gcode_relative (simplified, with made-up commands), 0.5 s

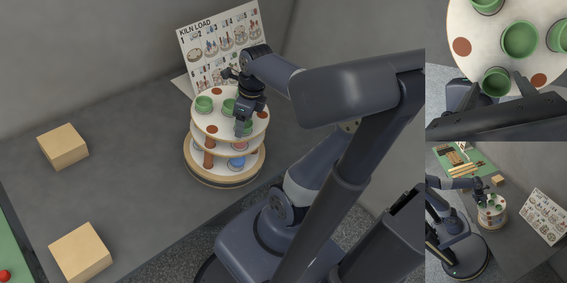R 319 -46 241, 0 0 -100, 47 -88 0, 71. Base. Camera -151 501 974, 48 -44 -75, -61 -79 7

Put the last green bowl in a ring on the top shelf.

G91 G1 X-0.5 Y0.3 Z56.9
